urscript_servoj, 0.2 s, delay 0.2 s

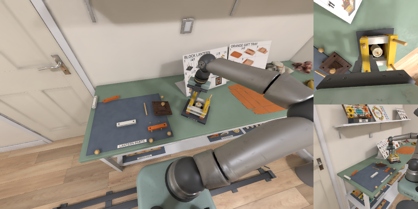R joints 93 51 98 112 -51 82 61, 412 -199 125, 0 0 -100, -66 -75 0, 21. Torso joints 380. Base. Camera 9 133 588, 64 -15 -75, -22 -98 0
servoj([1.6165, 0.8935, 1.7179, 1.9602, -0.8899, 1.4392, 1.0648])
rq_move(207)
set_torso([0.380])
set_base([0.000, 0.000, 0.0000])

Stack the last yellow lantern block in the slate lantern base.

servoj([1.6062, 0.9136, 1.6766, 1.9972, -0.9233, 1.3944, 1.0838])
rq_move(255)
